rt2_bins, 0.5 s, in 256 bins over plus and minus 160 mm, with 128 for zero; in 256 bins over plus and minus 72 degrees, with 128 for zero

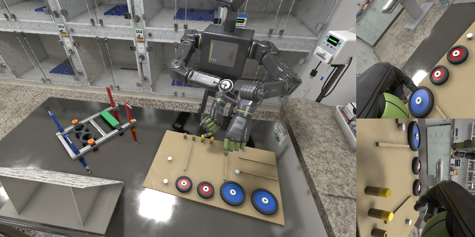R 588 58 97, 40 -57 -72, 82 57 0, 31, tips 14 15 124, 15 79 125, 6 44 74, -10 40 66, -21 39 60. L 700 188 163, 7 4 -100, -99 11 -7, 32, tips 15 -14 124, 15 -79 125, 7 -43 74, -10 -40 66, -22 -39 60. Base. Camera 1176 177 725, -67 -29 -69, -40 92 1

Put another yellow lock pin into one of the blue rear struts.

0 125 132 98 128 128 128 203 128 132 128 128 122 128 128 128 128 128 128 128 128 128 128 128 128 128 128 128 128 171 128 128 128 128 128 128 128 128 128 128 128 128 128 128 128 128 128 128
